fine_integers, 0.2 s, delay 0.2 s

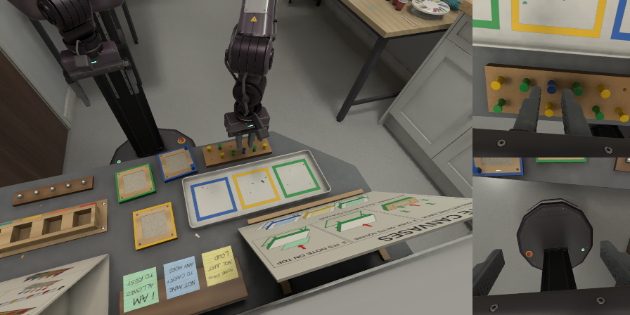R 307 1 996, 0 0 -100, 0 -100 0, 110. L 503 295 857, 0 -1 -100, -17 -99 1, 23. Base. Camera 873 77 1415, -50 26 -83, 43 90 2
30736,104,99556,31398,3,-34,11000,50325,29518,85720,31244,-2709,51,2325,0,0,0

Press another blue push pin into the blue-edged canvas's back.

30750,134,99543,31403,11,-26,11000,50362,29509,82826,31319,-2702,40,2326,0,0,0
